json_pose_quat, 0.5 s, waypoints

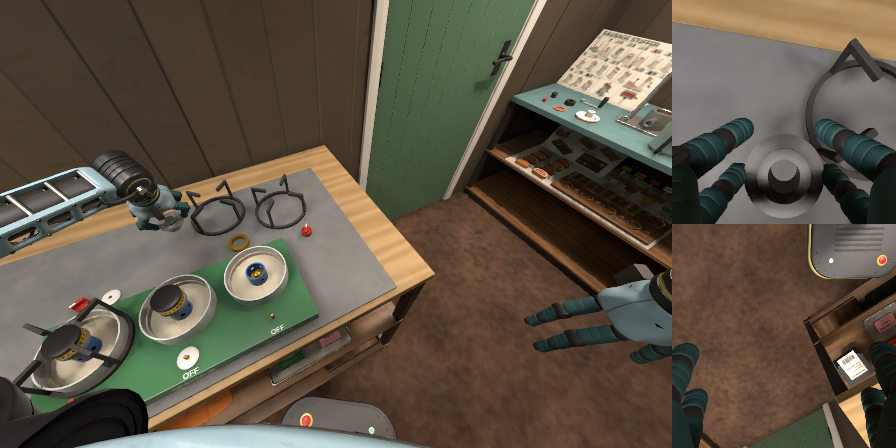R 274 -347 220, -1 0 -100, 0 100 0, 112, tips 19 -66 131, 19 66 131, -19 66 131, -19 -66 131. L 506 498 127, 33 32 -89, 70 -72 0, 41, tips 18 28 131, 19 -29 131, -19 -34 132, -19 34 132. Base. Camera 128 9 611, 63 7 -77, 11 -99 0
{"right": {"position": [0.274, -0.347, 0.220], "rotation": [0.004, 0.000, -1.000, 0.000], "gripper": 0.112, "thumb": [0.019, -0.066, 0.131], "index": [0.019, 0.066, 0.131], "middle": [-0.019, 0.066, 0.131], "ring": [-0.019, -0.066, 0.131]}, "left": {"position": [0.506, 0.498, 0.127], "rotation": [0.089, -0.900, -0.365, -0.220], "gripper": 0.041, "thumb": [0.018, 0.028, 0.131], "index": [0.019, -0.029, 0.131], "middle": [-0.019, -0.034, 0.132], "ring": [-0.019, 0.034, 0.132]}, "base": [0.000, 0.000, 0.000]}

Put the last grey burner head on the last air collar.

{"right": {"position": [0.274, -0.348, 0.220], "rotation": [0.003, 0.000, -1.000, 0.000]}, "left": {"position": [0.455, 0.373, 0.150], "rotation": [0.106, -0.867, -0.441, -0.207], "gripper": 0.040, "index": [0.019, -0.028, 0.132], "middle": [-0.019, -0.009, 0.125], "ring": [-0.019, 0.009, 0.125]}}
